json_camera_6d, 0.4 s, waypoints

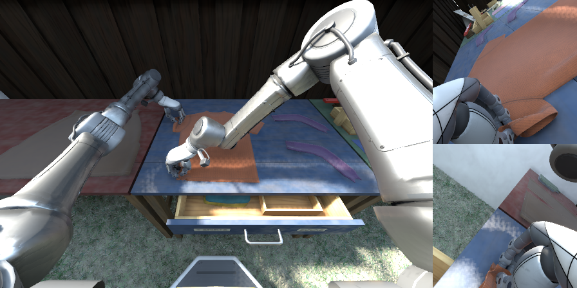R -138 116 569, -2 71 71, -100 -2 -1, 0, tips 19 49 130, 24 64 134, 6 65 134, -11 64 132. L -221 -125 807, 1 70 71, -99 8 -6, 0, tips 19 -48 130, 24 -64 134, 6 -64 134, -11 -64 131. Base. Head 0 45. Camera 1302, 0 -70 -71
{"right": {"position": [-0.138, 0.116, 0.569], "rotation": [-0.006, 0.707, -0.708, -1.000, -0.018, -0.010], "gripper": 0.000, "thumb": [0.019, 0.049, 0.130], "index": [0.024, 0.064, 0.134], "middle": [0.006, 0.065, 0.134], "ring": [-0.011, 0.064, 0.132]}, "left": {"position": [-0.221, -0.125, 0.807], "rotation": [0.101, 0.706, -0.701, -0.995, 0.082, -0.061], "gripper": 0.000, "thumb": [0.019, -0.048, 0.130], "index": [0.024, -0.064, 0.134], "middle": [0.006, -0.064, 0.134], "ring": [-0.011, -0.064, 0.131]}, "base": [0.000, 0.000, 0.000], "head": [0.002, 0.786]}

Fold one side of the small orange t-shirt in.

{"right": {"position": [-0.133, 0.117, 0.569], "rotation": [-0.005, 0.706, -0.708, -1.000, -0.016, -0.009], "gripper": 0.000, "thumb": [0.020, 0.064, 0.123], "index": [0.023, 0.049, 0.129], "middle": [0.006, 0.058, 0.132], "ring": [-0.011, 0.061, 0.132]}, "left": {"position": [-0.216, -0.125, 0.808], "rotation": [0.102, 0.707, -0.700, -0.995, 0.082, -0.062], "gripper": 0.000, "thumb": [0.019, -0.066, 0.122], "index": [0.023, -0.050, 0.129], "middle": [0.006, -0.057, 0.131], "ring": [-0.011, -0.062, 0.131]}, "base": [0.000, 0.000, 0.000], "head": [-0.001, 0.784]}
